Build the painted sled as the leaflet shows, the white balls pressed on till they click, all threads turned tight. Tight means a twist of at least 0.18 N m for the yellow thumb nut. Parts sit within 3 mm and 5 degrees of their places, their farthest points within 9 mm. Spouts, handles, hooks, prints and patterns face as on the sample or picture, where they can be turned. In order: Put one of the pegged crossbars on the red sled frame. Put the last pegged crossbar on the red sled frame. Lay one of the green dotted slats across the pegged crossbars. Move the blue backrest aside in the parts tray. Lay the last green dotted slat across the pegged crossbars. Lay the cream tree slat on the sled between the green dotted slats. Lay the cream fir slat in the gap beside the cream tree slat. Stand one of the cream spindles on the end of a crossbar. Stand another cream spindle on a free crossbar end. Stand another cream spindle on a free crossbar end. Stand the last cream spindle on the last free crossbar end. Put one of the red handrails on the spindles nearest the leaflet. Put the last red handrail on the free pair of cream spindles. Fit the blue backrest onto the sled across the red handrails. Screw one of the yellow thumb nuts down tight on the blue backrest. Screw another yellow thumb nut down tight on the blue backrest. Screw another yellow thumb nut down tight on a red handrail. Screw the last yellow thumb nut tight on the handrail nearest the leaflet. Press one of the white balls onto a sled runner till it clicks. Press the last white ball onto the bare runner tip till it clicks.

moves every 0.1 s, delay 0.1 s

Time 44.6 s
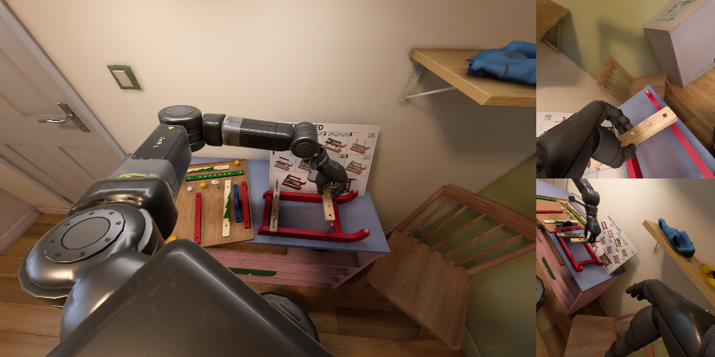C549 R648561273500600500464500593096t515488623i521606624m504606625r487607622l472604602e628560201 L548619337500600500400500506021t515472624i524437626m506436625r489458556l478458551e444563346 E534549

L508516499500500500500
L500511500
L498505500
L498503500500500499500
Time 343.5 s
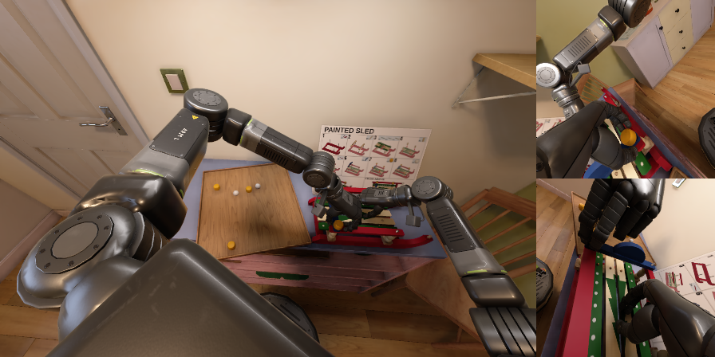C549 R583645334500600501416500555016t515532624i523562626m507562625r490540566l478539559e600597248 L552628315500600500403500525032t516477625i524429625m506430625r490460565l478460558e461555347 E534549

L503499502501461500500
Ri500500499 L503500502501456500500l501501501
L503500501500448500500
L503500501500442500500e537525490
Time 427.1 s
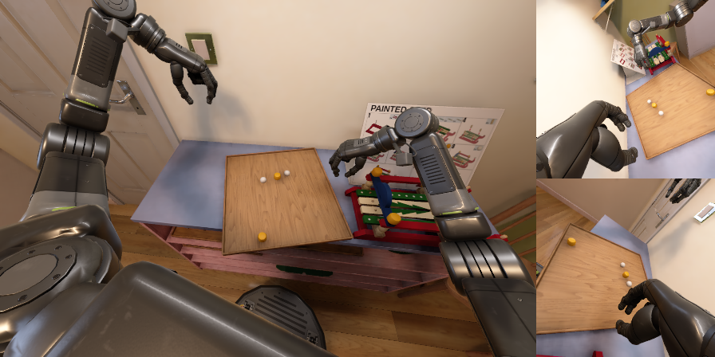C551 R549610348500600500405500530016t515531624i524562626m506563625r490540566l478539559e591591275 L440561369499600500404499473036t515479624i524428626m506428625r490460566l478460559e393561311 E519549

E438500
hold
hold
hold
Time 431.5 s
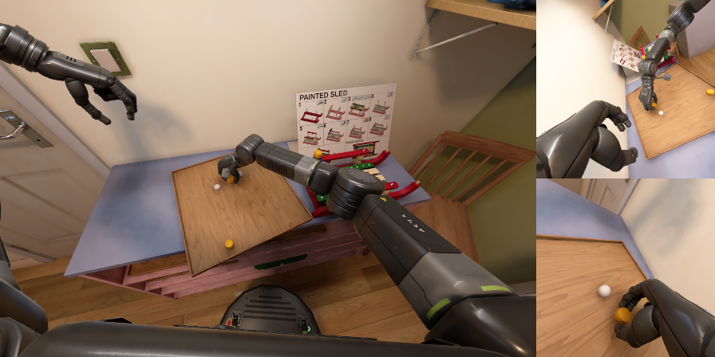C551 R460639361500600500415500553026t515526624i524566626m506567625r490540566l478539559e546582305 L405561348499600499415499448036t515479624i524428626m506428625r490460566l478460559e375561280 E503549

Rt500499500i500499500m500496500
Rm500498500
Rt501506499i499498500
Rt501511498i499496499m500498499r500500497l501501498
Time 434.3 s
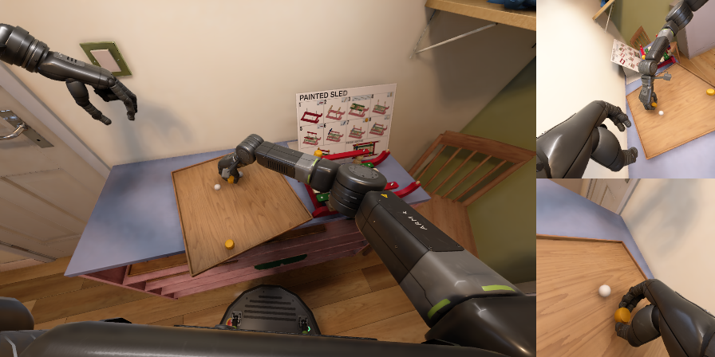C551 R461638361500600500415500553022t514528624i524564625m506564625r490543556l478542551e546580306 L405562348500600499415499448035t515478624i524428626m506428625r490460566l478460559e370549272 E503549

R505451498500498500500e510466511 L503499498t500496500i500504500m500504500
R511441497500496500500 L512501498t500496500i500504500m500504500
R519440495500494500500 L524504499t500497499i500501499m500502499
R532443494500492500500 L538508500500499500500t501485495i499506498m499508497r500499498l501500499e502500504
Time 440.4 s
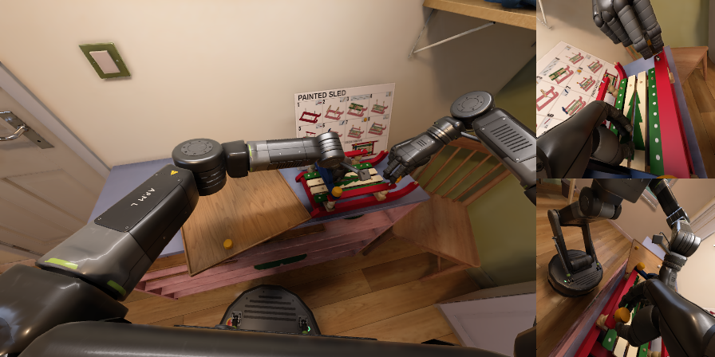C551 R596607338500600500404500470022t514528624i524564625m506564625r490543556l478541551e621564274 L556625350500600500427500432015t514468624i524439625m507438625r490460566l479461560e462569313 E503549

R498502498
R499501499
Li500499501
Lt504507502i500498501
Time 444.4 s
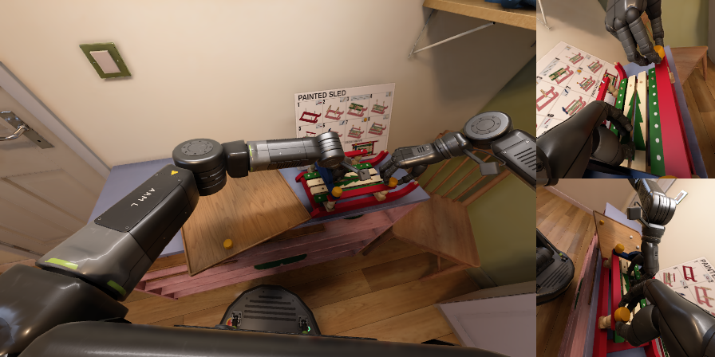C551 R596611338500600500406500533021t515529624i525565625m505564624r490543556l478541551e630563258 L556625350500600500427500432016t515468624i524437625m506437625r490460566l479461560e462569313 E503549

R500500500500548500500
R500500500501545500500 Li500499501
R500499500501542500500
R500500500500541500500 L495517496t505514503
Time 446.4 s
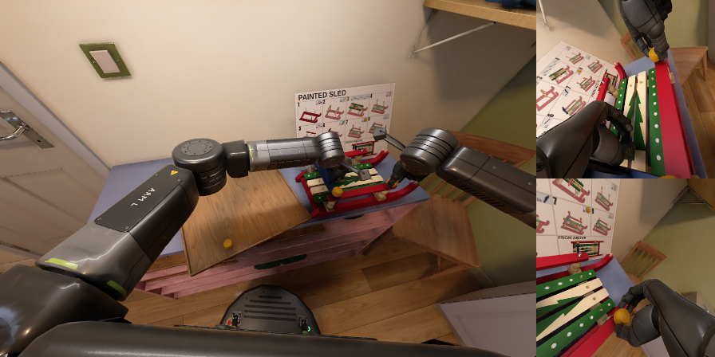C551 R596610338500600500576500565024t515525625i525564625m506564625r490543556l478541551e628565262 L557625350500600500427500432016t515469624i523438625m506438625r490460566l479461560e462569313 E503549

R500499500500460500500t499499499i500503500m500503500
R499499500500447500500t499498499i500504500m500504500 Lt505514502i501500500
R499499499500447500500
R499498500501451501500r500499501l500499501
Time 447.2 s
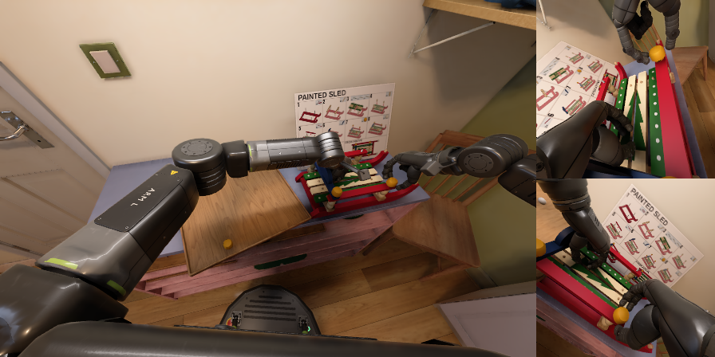C551 R596611338500600499466501594032t514523624i524570625m506570625r490541560l478539555e634558244 L556625350500600500427500432016t515469624i524438625m506437625r490460566l479461560e462569313 E503549

R499499501501456500500r500498504l501500502e497503515 Lt504513503
R499499501501455500500t501500500 Lt504512502
R499499501500450500500
R499500501500444500500r500501501l500500502
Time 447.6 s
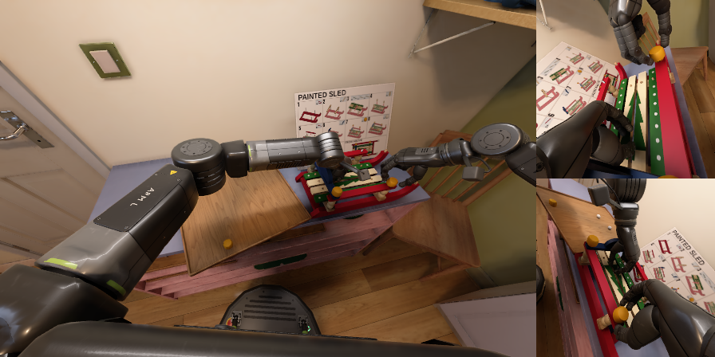C551 R596610338501600500417501556032t515523624i524571625m507570625r490539564l479539557e633560250 L556625350500600501427501432016t515469624i524438626m506438626r490460566l479461560e462569313 E503549

R499499501500440500500r500501501
R498499501500441500500r500501501l500500502 Lt503512502
R498499500500458500500 Li500498500
R499499500500482500500r500500501 Lt503511502m500499500
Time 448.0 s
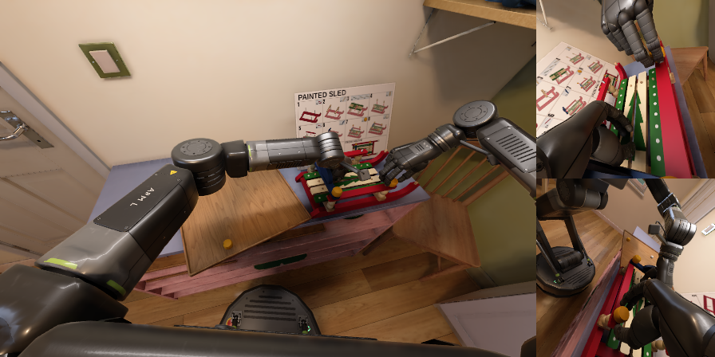C551 R596610338499600500402500478032t515523624i524571625m507570625r490540565l479539559e624565269 L556625350500600500427501432016t515469624i524439626m506438625r490460566l479461560e462569313 E503549

R501499499500496499500
Li500498501
hold
Rt500504500i500496500m500496500
R499500500499502500500i500495500
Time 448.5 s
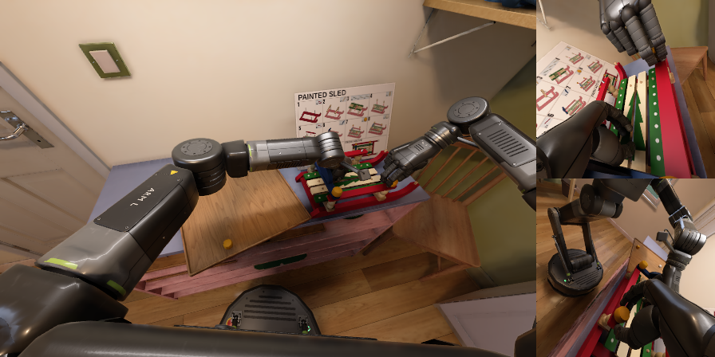C551 R596610338500600500405500470032t515523624i524571625m507570625r490540566l479539559e622565273 L556625350500600500427500432016t515469624i523438625m506437625r490460566l479461560e462569313 E503549

R499500500500506500500t500504500m500496500 Lt503511502
R500499500500512500500t500503500i500501500m500501500
R500499500500523500500t500503500e512496480 Lt503510502i500497500
R500500500500541499500t500503500
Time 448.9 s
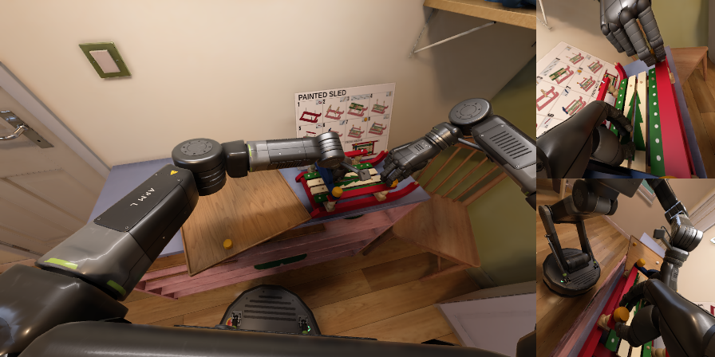C551 R596610338500600500402500479025t515528624i524568626m507567625r490540566l479539559e623565271 L557625350500600500427500432016t515469624i523438625m506437625r490460566l479461560e462569313 E503549

R500500500500554499500t500503500
R499499500500558500500t500501500i500498500m500499500 Li501498501m501500500
R498499500501555501500t501508498i499494499m500495499r500500498l500500499
R498499500501549501500t502516495i499490498m499492498r500500497l501500497 Lm500501500
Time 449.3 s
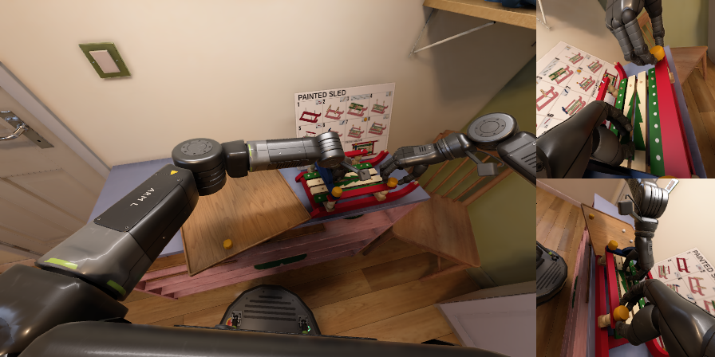C551 R596610338501600499411501545025t515530624i524570626m507569625r490540566l479539559e631562255 L556625350500600500427500432016t515468624i523437625m506437625r490460566l479461560e462569313 E503549

R498499500501544500500t503519494i499490497m499492497 Lt502510503
R498499501500541500500t503519494i499490497m499493497r500500497
R498499501500540500500t504519494i499490497m500494498r500500497l501500498
R498499502500540500500l500500498
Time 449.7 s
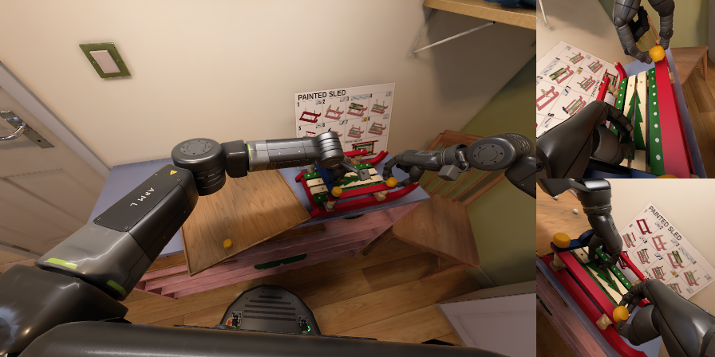C551 R596610338501600499457501590019t513531624i524567625m506564624r490540563l479539557e634558245 L556625350500600500427500432015t515467624i524437626m506438625r490460566l479461560e461569314 E503549

R498499502500542500500r500500497l500500498 Lt502512502
R498499503500546500500t506519494r500500497l500500498 Lt502513502i501500500
R498499503500549500500 Li500501500
R499499503500553499500r500501498l500501498e489513537 Lt502513502
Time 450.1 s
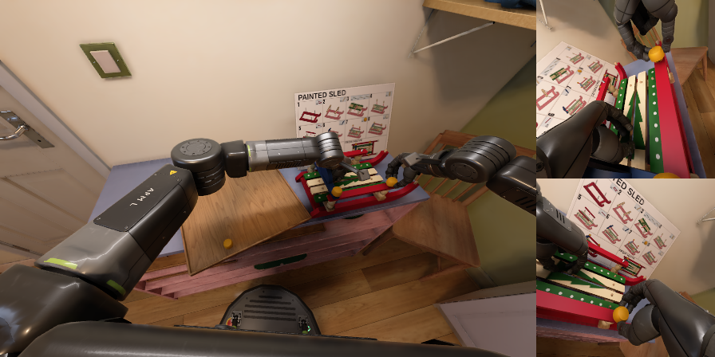C551 R596610337499600499516501599019t512531624i524566625m506563624r490540560l479539554e633559247 L556625350500600500427500432015t515467624i524436626m506438625r490460566l479461560e461569314 E503549

R499499504500557499500 Lt502513502
R499499504500543498500
R500499504500521498500t507519494i498491498m500496499r499501499l500501499 Lt502514502i500501500
R501499504500506499500
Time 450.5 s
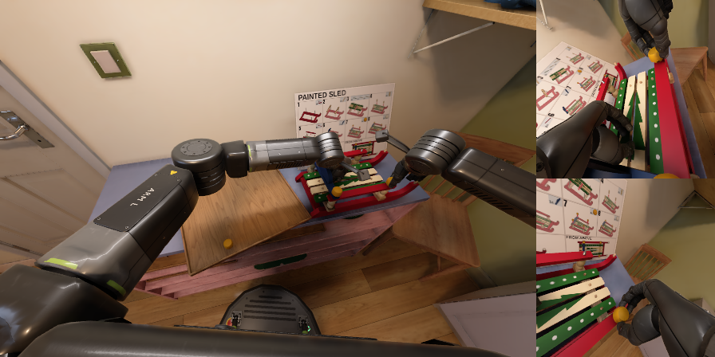C551 R596610337499600500576501565019t512531624i524566625m506563624r491541558l479540552e628565261 L556625350500600500427501432015t514467624i524437626m506438625r490460566l479461560e462569314 E503549

hold
Rm500496498r500501499l500501499
R499500501500500500500
hold
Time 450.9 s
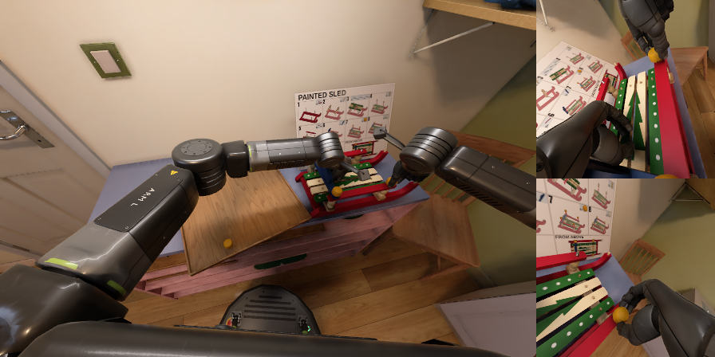C551 R596610337499600500579501561019t512530624i524566625m506563624r490541557l478541552e628566263 L557625350500600500427501432015t514468624i524438626m506438625r490460566l479461560e462569314 E503549

Rt508520493r500501499
hold
R499500501
hold
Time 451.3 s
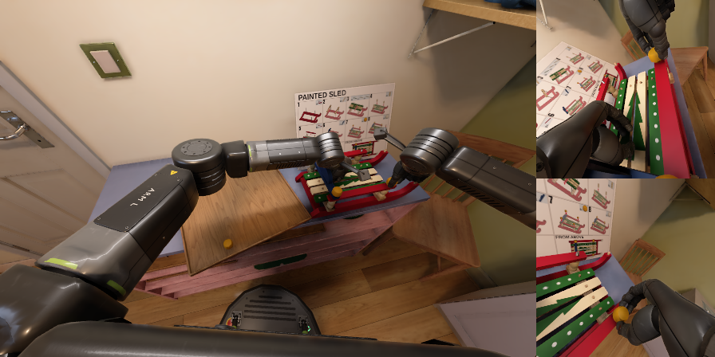C551 R596610337499600500579501561019t514531624i524567625m506563624r490542556l478542551e628566262 L556625350500600500427501432015t514468624i524438626m506438625r490460566l479461560e462569314 E503549

Rt506519494i498489497 Li500500499
hold
Rt504516495i498490497m500496499
R500499504500499500500t502507498i499496499m500499499 Lt503514502
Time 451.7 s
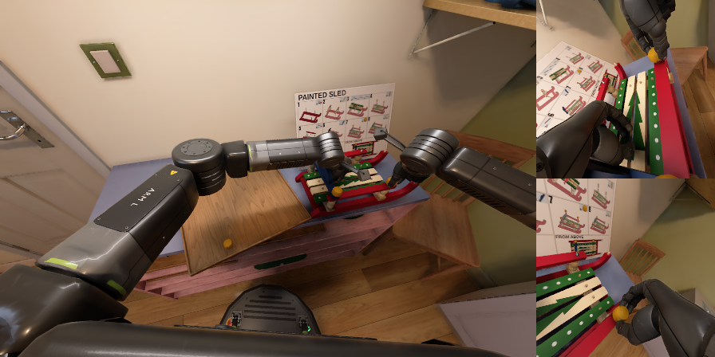C551 R596610337499600500579500561019t515531624i524567626m506563624r490543556l478542551e628566262 L556625350500600500427500432015t514468624i524438625m506438625r490460566l479461560e462569314 E503549

R501499505499497499500t500499500i500501500m500501500 Li500500501m500499500
R501499505499491499500
R500499504500483499500t501500500i501503500m500502500
R500500502500467500500t501500499i500503500m500503500 Lm500499501
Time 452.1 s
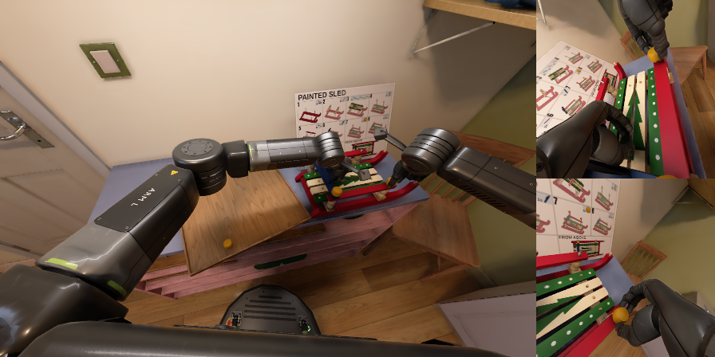C551 R596610338499600500576501565024t514527624i524568625m506564624r490543556l478542551e628565261 L556625350500600500427500432015t514468624i524438625m506438625r490460566l479461560e462569313 E503549

R500500501500451500500t502499499i500504500m500504500
R501500500500446499500i500502500m500503500
R501499500500450499500 Li500499500
R500499501500454500500 Lt504514503
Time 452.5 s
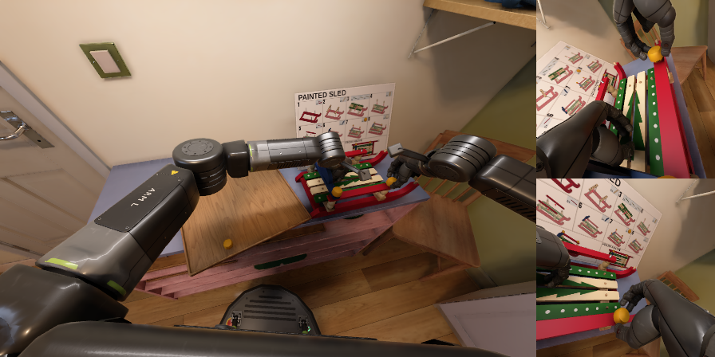C551 R596610338500600499527501596029t515525624i524572626m506568624r490543556l478542551e633560248 L556625350499600500427500432015t514468624i524438625m506438625r490460566l479461560e462569313 E503549

R500499502501457500500t499498501i500499500m500501501r500498503l500499501
R500499502501458500500m500502501r500498506l501498505
R500499501500459501500t500498501r500499505l500498504
R500500501500457501500r500500503l501498506
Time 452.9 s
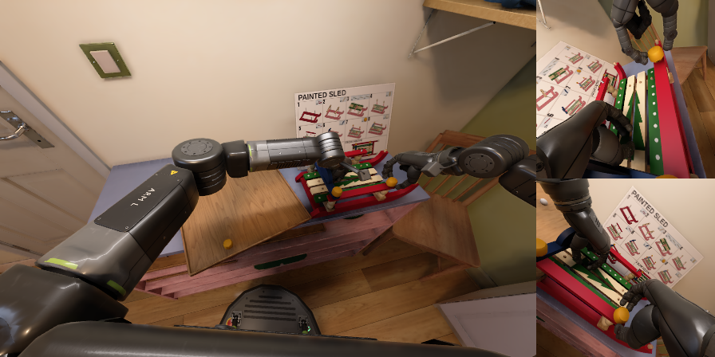C551 R596610338501600500465501594031t515524624i524571626m506569625r490541558l478541552e634558244 L556625350500600500427500432015t514468624i524438625m506438625r490460566l479461560e462569314 E503549

R499500501500456500500r500500502e495506521
R499500501500452500500r500500502l501499504
R499499502500445500500r500500502
R498500501500441500500r500500502
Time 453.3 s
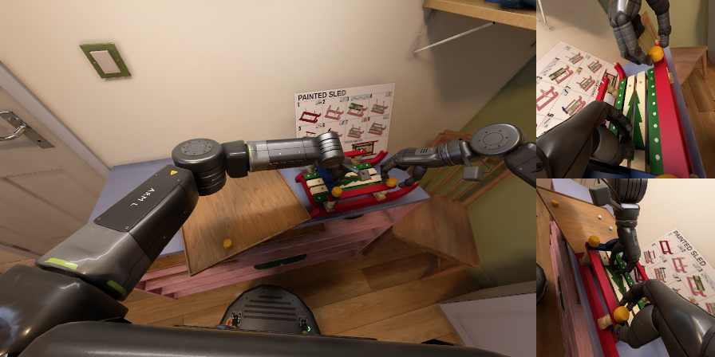C551 R596610338500600499416501554032t515523625i524571626m506570625r490541563l479539558e632561253 L556625350500600500427500432015t514468624i524438625m506438625r490460566l479461560e462569314 E503549

R498499501501439500500r500500502 Lm500498501
R499499501500450500500r500500502 Lt505515503
R499499501499473500500
R500500500499491499500
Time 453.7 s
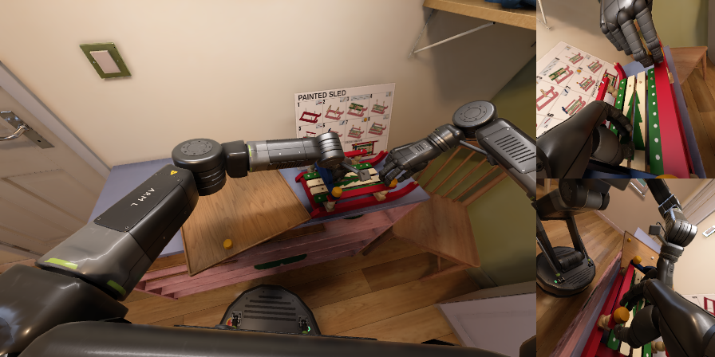C551 R596610338499600501402499478032t515523625i524571626m506570625r490541565l479539559e623566272 L556625350500600500427500432015t514468624i524438625m506438625r490460566l479461560e462569313 E503549

L496517498
hold
Lt504515502
hold
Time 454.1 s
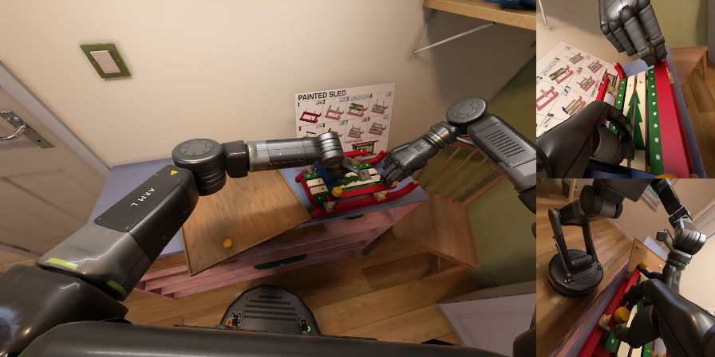C551 R596610338500600500405500470032t515523625i524571626m506570625r490541566l479539559e621566274 L556625350500600500427500432015t514468624i524438625m506438625r490460566l479461560e462569313 E503549

hold
R499501501
hold
hold
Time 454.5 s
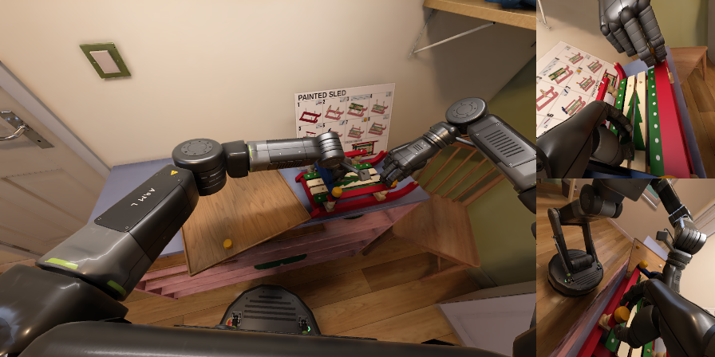C551 R596611338500600500405500470032t515523625i524571626m506570625r490541566l479539559e621566274 L556625350500600500427500432015t514468624i524438625m506438625r490460566l479461560e462569313 E503549

hold
R500499500500502500500t500506500i500494500m500496501e502497499
R500499500500504500500e504495495
R499499500500510500500t500506500i500494500m500495500e506498491 Li500498501m501497502
R499499501500519500500t500505500i499500500m500500499
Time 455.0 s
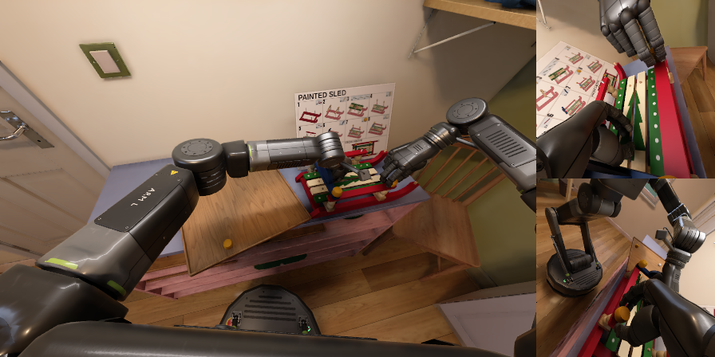C551 R596611338500600500404500473026t515527625i524568626m506568626r490541566l479539559e622565273 L556625350500600500427500432015t514468624i524438625m506438625r490460566l479461560e462569313 E503549

R500500501500536500500t500501499i499497499m500498499 Lt505513503
R500500500500550500500t500508497i499494498m500495498r500500499l500501499
R500499500500556500500t501515495i499489497m500491497r500500497l500500498 Li500497500m500496502
R500499500500557500500t502520494i498487497m500490497l501500497
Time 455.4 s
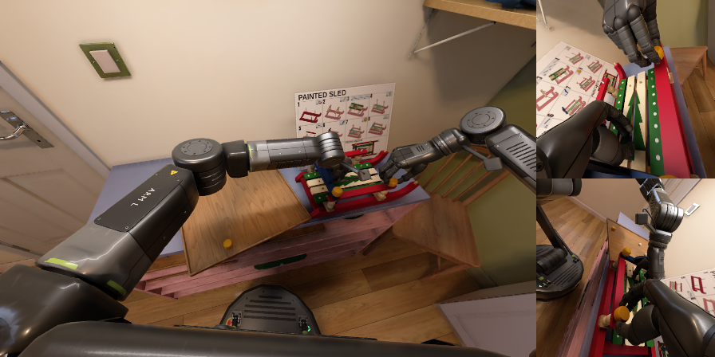C551 R596611338500600499402500519023t515529624i524567626m506566625r490541565l479539559e628565262 L556625350500600500427500432015t514468624i524438626m507438625r490460566l479461560e462569313 E503549

R499499501501552500500t503519494r500500497l501500497
R499499501501546500500r500500497 Lm500497501
R499499501501542500500l501500497
R499499502500541500500r500500497l500500498 Li501500500
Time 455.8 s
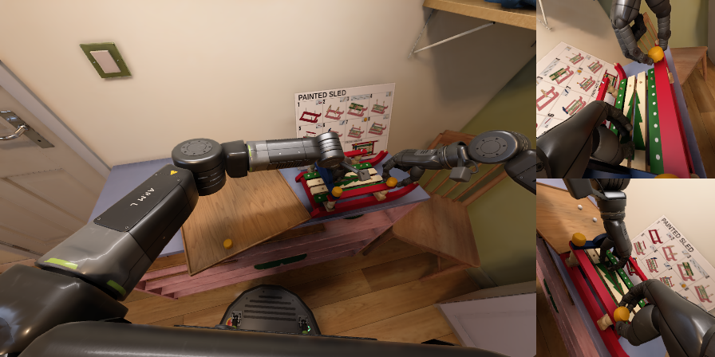C551 R596611338500600500441501581020t515530624i524566626m506564625r490541562l479539556e633560247 L556625350500600500427500432016t514468624i524436625m507438626r490460566l479461560e462569314 E503549

R499499502500541500500t502517495i498490497m500493498l500500498 Li500501500
R500499502500542500500t503520494i498489497m500493497r500501497l500501498e499499505 Lt504515502
R500499502500545500500 Li500501500
R500499502500549500500l500501498
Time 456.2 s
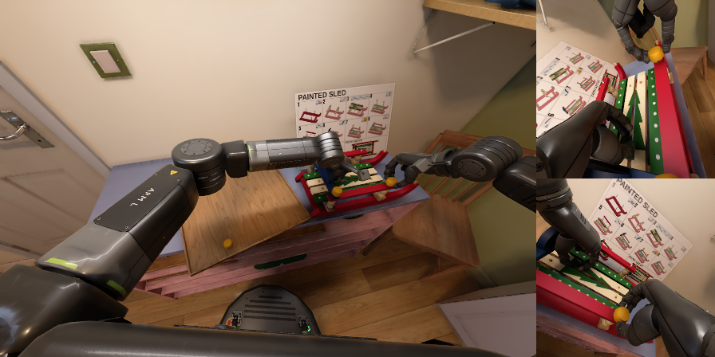C551 R596611338500600500495500600021t515529624i524566626m506564625r490541559l479539553e634559245 L556625350500600500427500432016t515468624i524437625m506437625r490460566l479461560e462569314 E503549

R500499503500553500500r499501498l500501499e489520534 Li500501500
R500499503499557499500
R500499503499547499500e484514541
R500499503500526499500i499491497r500501499l500501499
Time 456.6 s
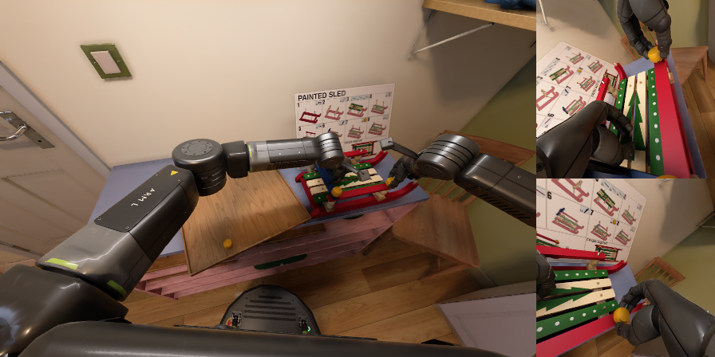C551 R596611338499600500564501577021t514528624i524565626m506563625r490542556l479541552e630565257 L556625350500600500427500432016t514468624i524437625m506437625r490460566l479461560e462569314 E503549

R501499502
hold
Lt504513502
R499500501500500500500
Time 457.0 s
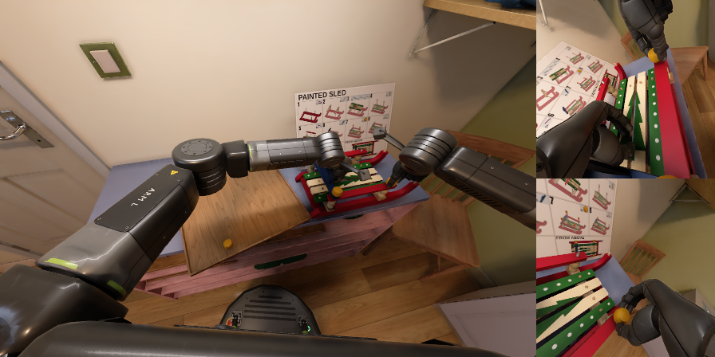C551 R596611338499600501579500561020t513528624i524564625m506563625r490543556l478542551e628566262 L557625350500600500427500432016t514469624i524437625m506437625r490460566l479461560e462569314 E503549

Rt506521493m500495498 Li500501500
Lt504513503
Lt504512503m500497501
Rt505517494i498492497
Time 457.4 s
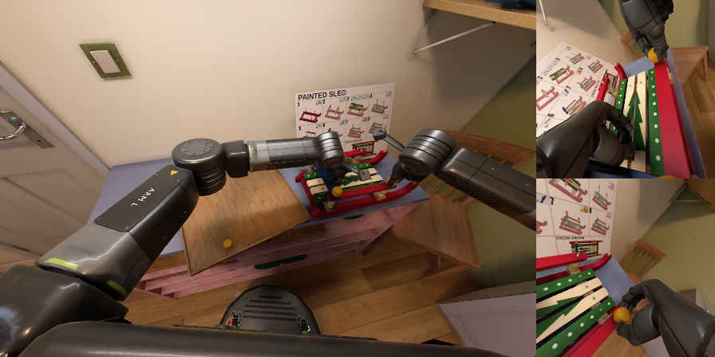C551 R595611338499600501579500561020t514529624i524565626m506564625r490543556l478542551e628566262 L556625350500600500427500432016t514469624i524438625m506437625r490460566l479461560e462569314 E503549

R501499503499499500500t502507498i499496499m500498499
R501499504499497499500t500499500i500499500m500500499 Lm500499501
R501499503499491499500t500499500i500501500m500501500
R501499502499483500500t500499500i500502500m500502500 Li500499500
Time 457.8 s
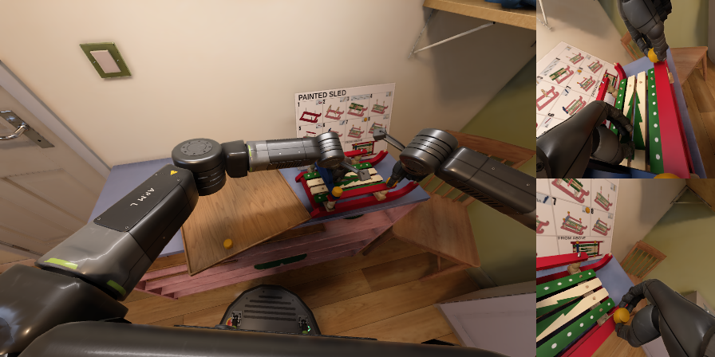C551 R596611338500600501577499564024t514526624i524565626m506564624r490543556l478542551e628566262 L556625350500600500427500432015t515467624i524438625m506436626r490460566l479461560e462569314 E503549

R500500501499468500500i500503500m500503501 Lt504514502
R500501501499452500500t500497500i500505500m500505500 Lm499500500
R501500500499446500500m500504500r500497503l500499501
R501499500500450500500t500498500m500503500r500498506l500498505
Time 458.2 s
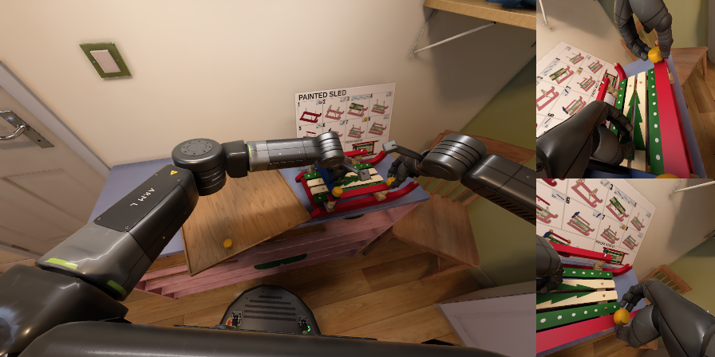C551 R596611338500600499536501593030t514524625i524569625m506568625r490543556l478542551e632562252 L557625350500600500427500432016t514468624i524438625m506437625r490460566l479461560e462569313 E503549

R499499501501454501500r500499504l500499504
R499500501500456501500t501500500r500500507l501499506
R500500501500458501500 Lm501500500
R500499501500459501500l501499504 Lm501500501
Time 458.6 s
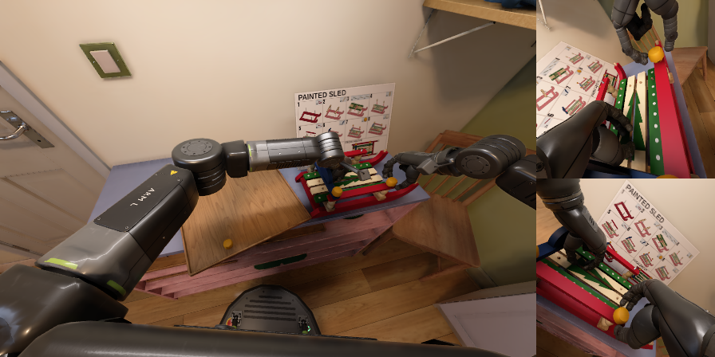C551 R596611338500600499471501596033t515523625i524571625m506570625r490540563l478540556e634559244 L556625350500600500427500432016t514468624i524438625m506437625r490460566l479461560e462569314 E503549

R499499501500457500500t500501500r500500502l500500502
R499500502501456500500e495507521
R499500501500453500500l500500501
R499499501500446500500
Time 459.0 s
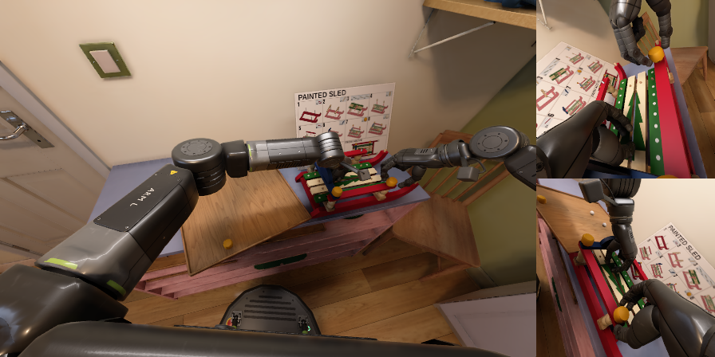C551 R596611338500600500421500562032t515523625i524571625m506570625r490540566l478539559e633561249 L556625350500600500427500432016t515469624i524438625m506438625r490460566l479461560e462569313 E503549

R499500501500441500500
R499500501500439500500
R498499501500450500500e477502543 Lt503512503
R498499501500473500500
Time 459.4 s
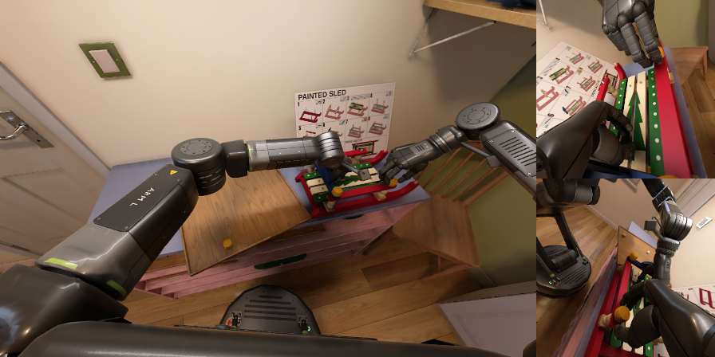C551 R596610338500600500401500484032t515523625i524571625m506570625r490540566l479539560e625566268 L556625350500600500427500432016t515469624i524438625m506438625r490460566l479461560e462568313 E503549

hold
Lt503512502m500499500
hold
hold
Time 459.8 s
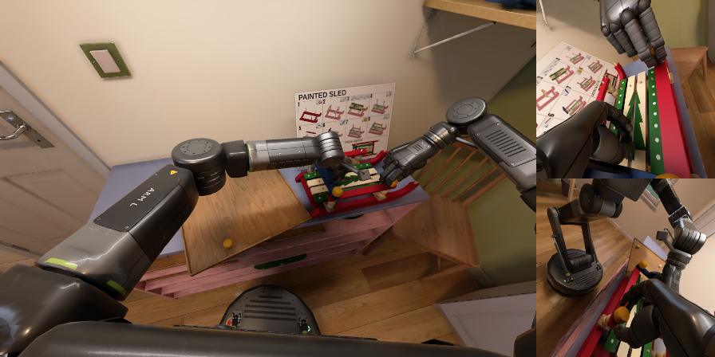C551 R596611338500600500404500470032t515523625i524571625m506570625r490540566l479539560e622565274 L556625350500600500427500432016t515468624i524438625m506437625r490460566l479461560e462569313 E503549

hold
R500499500500501500500t500505500i500495500m500496500 Lt502513502
R500499500500504500500
R500500500500510500500t500505500i500495500m500496500
R499500500500519499500t500505500i499500500m500501500
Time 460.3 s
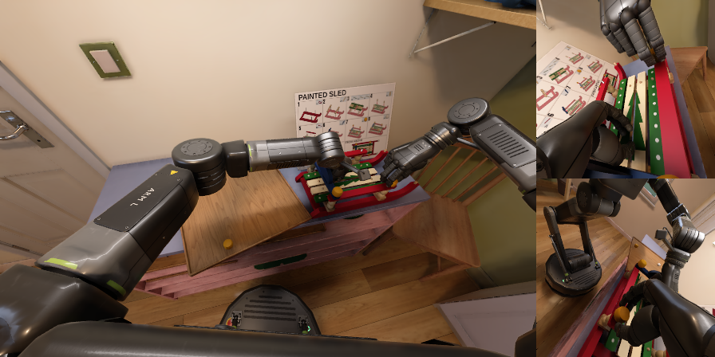C551 R596610338500600500403500474026t515527625i524568626m506568625r490540566l479539560e622565273 L556625350500600500427500432016t515468624i524438625m506437625r490460566l479461560e462569313 E503549

R500500500500536499500t500504500m500501500
R500500501500551500500t500504499i499496499m500497499 Lt502512502
R500500500500557501500t502510497i499491498m500493498r500500498l500500498
R499499500500556501500t502516494i499487497m500490497r500500497l501500497
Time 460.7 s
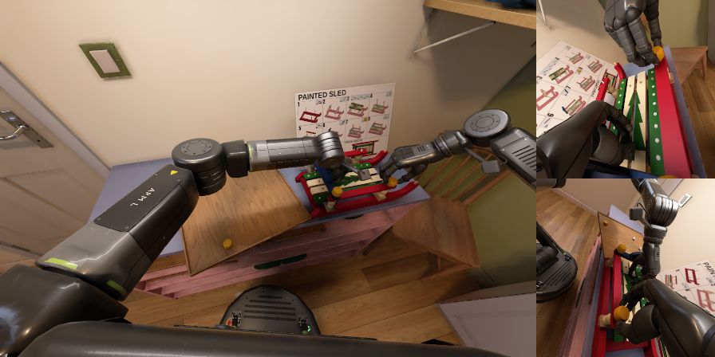C551 R596611338501600500405501530023t514530625i524568626m506567625r490540566l479539560e628565261 L556625350500600500427500432016t515469624i524438625m506438625r490460566l479461560e462569313 E503549

R499499501500551500500t503518494i499487497 Lm500500501
R499499501500546500500t503519494r500500497l501501497
R499499501501543500500r500500497
R499499501501542500500l500500498 Li500499501
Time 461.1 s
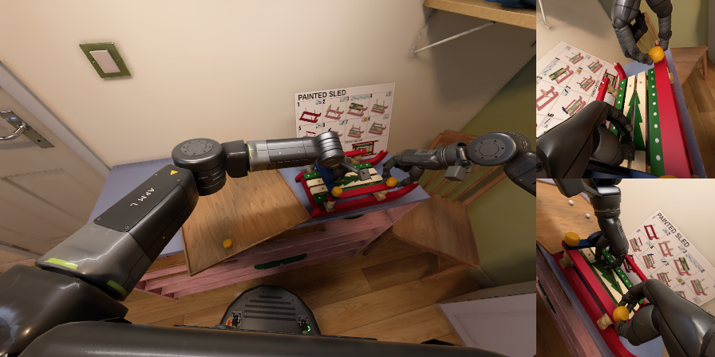C551 R596611338501600499447501585020t515530624i525566626m507564624r490540562l479540556e633560247 L556625350500600500427500432016t515469624i524438625m506438625r490460566l479461560e462569314 E503549

R498499501500541501500r500500497l500500498
R499499502500541501500
R499499502500544500500r500501497l500501498 Lt503511502
R499499502500549499500 Lm500499500
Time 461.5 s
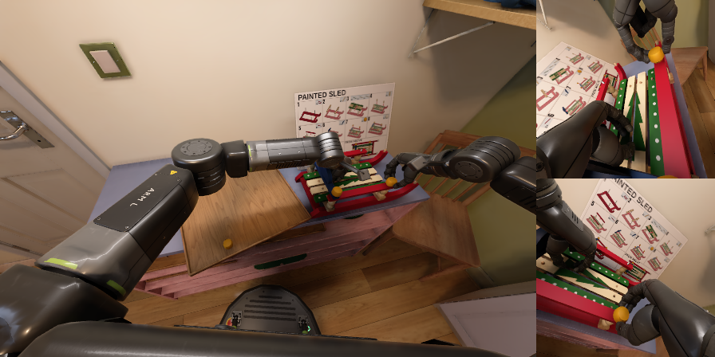C551 R596611338499600500503500600020t514530624i525565626m507564624r490540559l479540554e634559244 L556625350500600500427501432016t514469624i524439625m506438625r490460566l479461560e462569314 E503549

R499499503499554499500e490514536 Lt503510502
R500499503499558500500r499501498l500501498
R500499503500547499500 Li500498500
R500499503500525499500
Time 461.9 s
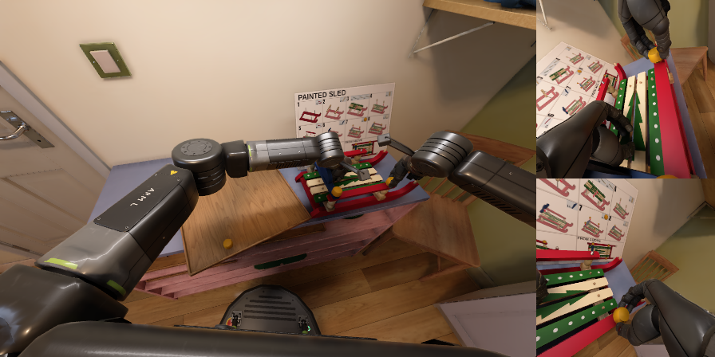C551 R596611338499600500571501571020t513529624i525565625m506563624r490541557l478541552e630564257 L556625350500600500427501432016t514469624i523438626m506438625r490460566l479461560e462569314 E503549

R501499503500508499500t506521493r500502499
Li500498501
hold
R499500501500500500500 Lt503510503
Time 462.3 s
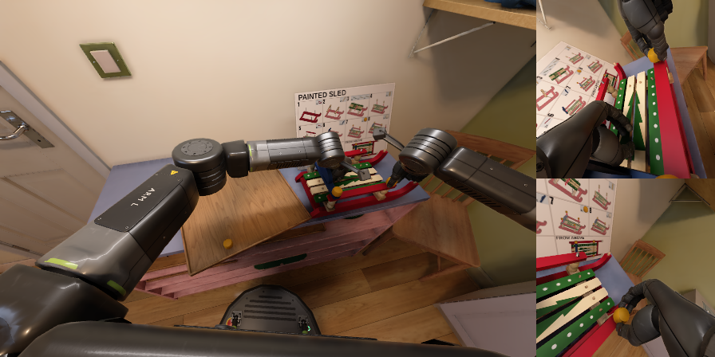C551 R596611338500600501579500561020t513529624i524564625m506563624r490543556l478542551e628567262 L557625350500600500427500432016t514468624i523438625m506437625r490460566l479461560e462569314 E503549

Rt507521493i498491497 Li501498501
hold
hold
R499500502500500500500 Li501499500
